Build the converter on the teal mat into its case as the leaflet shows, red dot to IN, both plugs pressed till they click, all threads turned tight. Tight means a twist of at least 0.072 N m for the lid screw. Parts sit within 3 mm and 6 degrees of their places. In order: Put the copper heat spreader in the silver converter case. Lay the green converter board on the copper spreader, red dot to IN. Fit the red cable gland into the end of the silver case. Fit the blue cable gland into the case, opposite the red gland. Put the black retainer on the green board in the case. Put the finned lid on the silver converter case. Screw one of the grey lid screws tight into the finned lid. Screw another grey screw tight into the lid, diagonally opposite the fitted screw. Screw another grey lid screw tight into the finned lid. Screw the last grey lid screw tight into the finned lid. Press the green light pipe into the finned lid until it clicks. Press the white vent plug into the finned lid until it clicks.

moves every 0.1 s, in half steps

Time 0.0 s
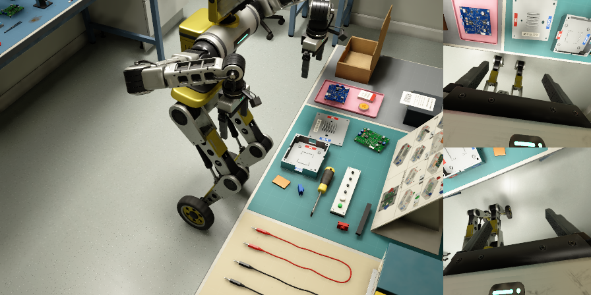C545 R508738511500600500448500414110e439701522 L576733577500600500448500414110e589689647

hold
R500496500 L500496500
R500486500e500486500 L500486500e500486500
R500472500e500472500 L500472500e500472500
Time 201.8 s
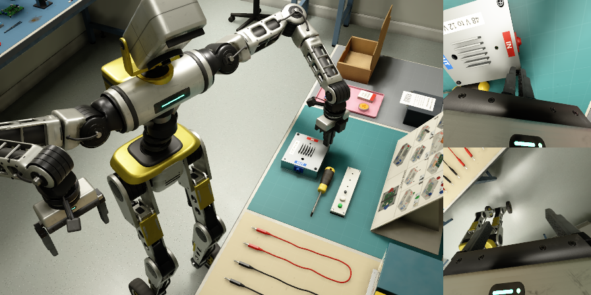C545 R425702386500600500425500434110e363665418 L589776528500600500577500564008e556690584

L500500500500456500500
L500500500500418500500
L500500500500400500500
L500500500500396500500
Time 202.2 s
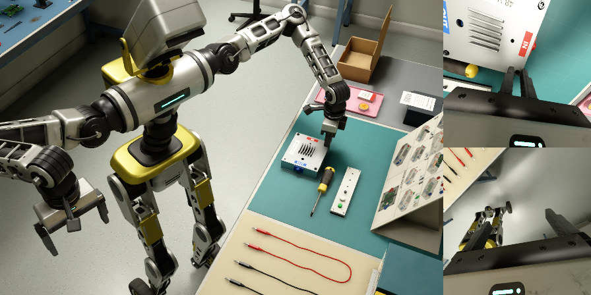C545 R425702386500600500425500434110e363665418 L589776528500600500528500596015e556690584

L500500500500396500500
L500500500500396500500
L500500500500396500500
L500500500500396500500
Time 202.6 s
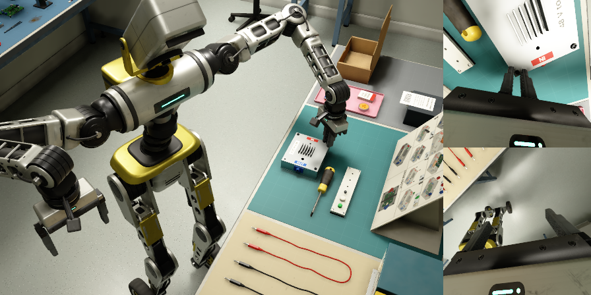C545 R425702386500600500425500434110e363665418 L589776528500600500453500588015e556690584

L500500500500396500500
L500500500500396500500
L500500500500396500500
L500500500500396500500
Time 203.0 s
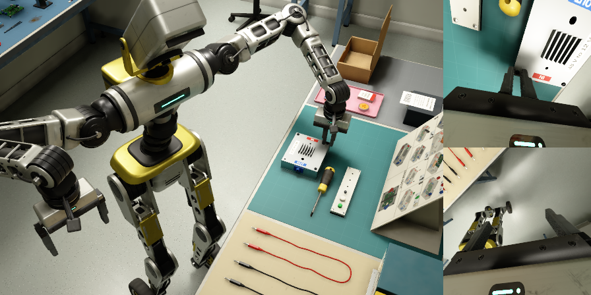C545 R425702386500600500425500434110e363665418 L589776528500600500408500539015e556690584

L500500500500396500500
L500500500500402500500
L500500500500438500500
hold
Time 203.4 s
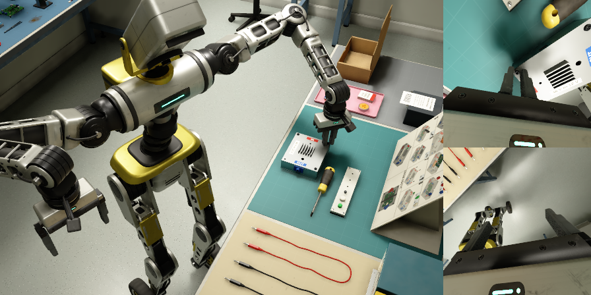C545 R425702386500600500425500434110e363665418 L589776528500600500403500475015e556690584

L500500500498496501500
hold
hold
L500500500500502500485
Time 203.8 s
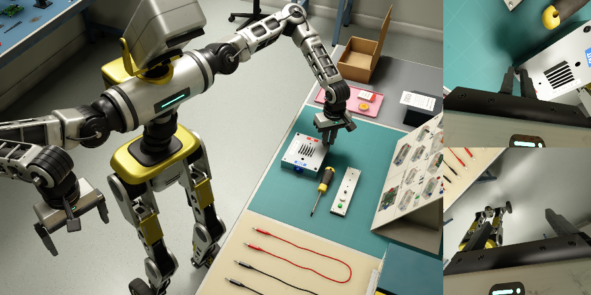C545 R425702386500600500425500434110e363665418 L589776528500600499404500473015e556690584

L500500500500512500500
L500500500502552499500
L500500500502594499500
L500500500500616500500
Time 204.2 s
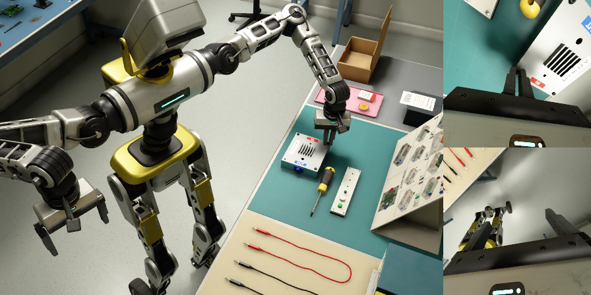C545 R425702386500600500425500434110e363665418 L589776528500600500402500521008e556690584

L500502500500620500500
L500502500500622500500
L500502500500622500500
L502502499500620500500
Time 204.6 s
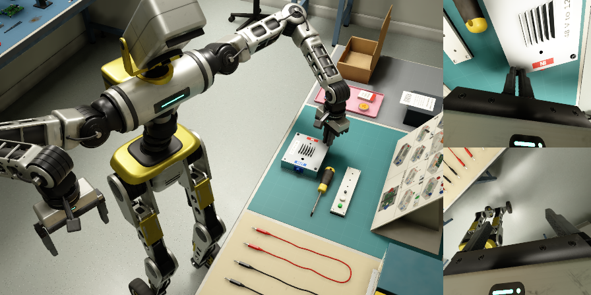C545 R425702386500600500425500434110e363665418 L588776528500600500455500589008e556690584

L502502499500620500500
L502502499500622500500
L499502498500622500500
L499502498500622500500
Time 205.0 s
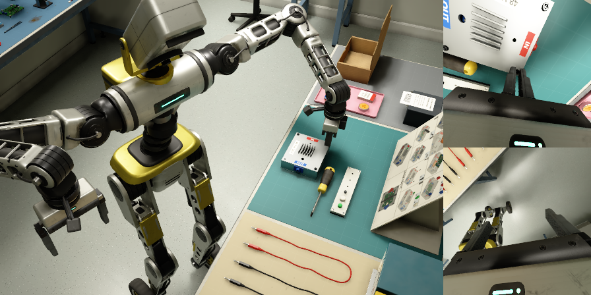C545 R425702386500600500425500434110e363665418 L589776528500600501542499591008e556690584

L499502498498612501500
L499502498498570501500
L498502501500526500500
hold
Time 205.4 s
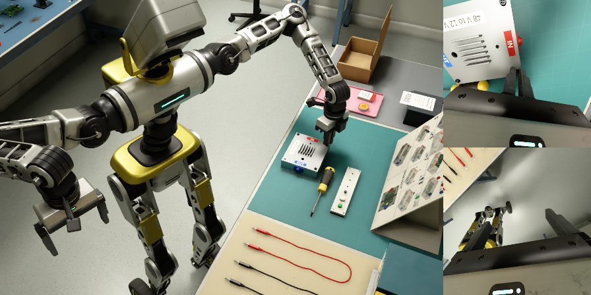C545 R425702386500600500425500434110e363665418 L589776528500600500576500565007e556689584

hold
L500502500500500500510
L500502500500500500508
L500500500
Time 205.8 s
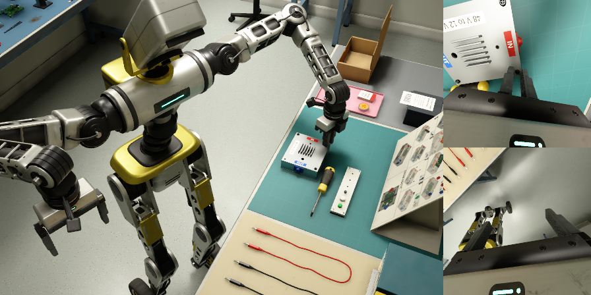C545 R425702386500600500425500434110e363665418 L589776528500600500576500565015e556690584

hold
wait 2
L500490500
L501480497500498500500
L503474483500486500500
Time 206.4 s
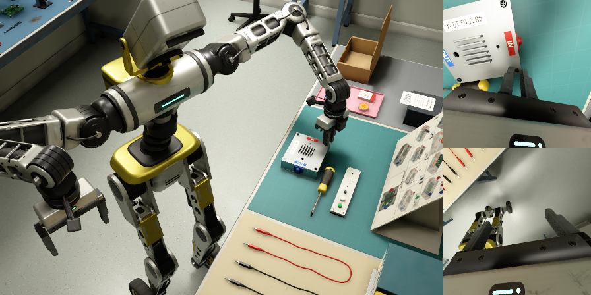C545 R426702386500600500425500434110e363665418 L589774528500600500576500566015e555688584

L505472464500470500500
L508478443500442500500
L513484425500416500500
L513490416501404502500
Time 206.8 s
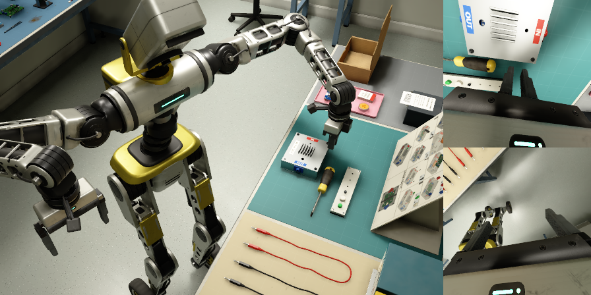C545 R425702386500600500425500434110e363665418 L590769516500600500543500590015e559699580

L512494414500402500500e527582436
L513500416500402500500e525566428
L513504416500402500500
L512508414500402500500
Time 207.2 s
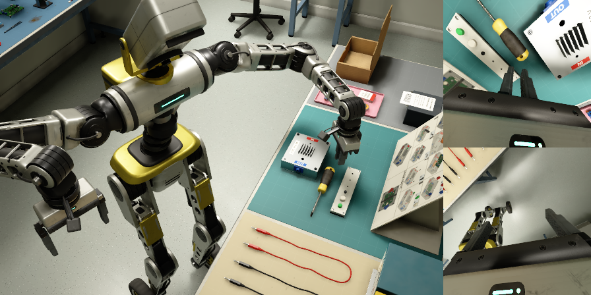C545 R425702386500600500425500434110e363665418 L593768498499600500472500596015e564715564

L511512417500404500500
L511518426500410500500
L509524436500418500500
L506524457499440498500
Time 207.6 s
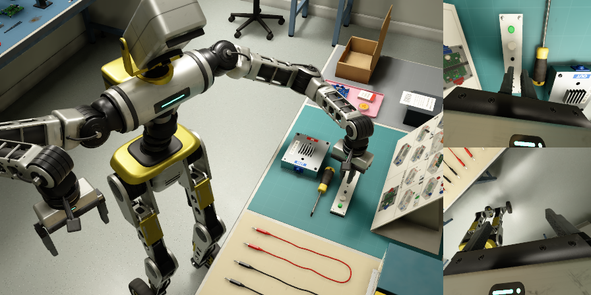C545 R425702386500600500425500434110e363665418 L595771483499600500423499564015e566724547

L503520479499464498500
L502512495500482500500
L500506500500494500500
hold
